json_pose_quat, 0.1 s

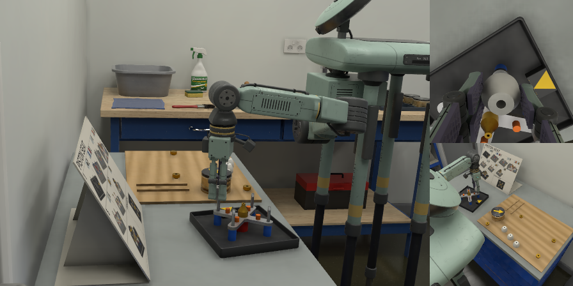R 615 386 958, 0 0 -100, -34 -94 0, 38. Base. Camera 874 1636 1415, -18 -95 -25, -98 18 5
{"arm": {"position": [0.615, 0.386, 0.958], "rotation": [0.001, 0.985, -0.175, -0.001], "gripper": 0.038}, "base": [0.000, 0.000, 0.000]}

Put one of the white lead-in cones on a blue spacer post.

{"arm": {"position": [0.615, 0.386, 0.956], "gripper": 0.028}}
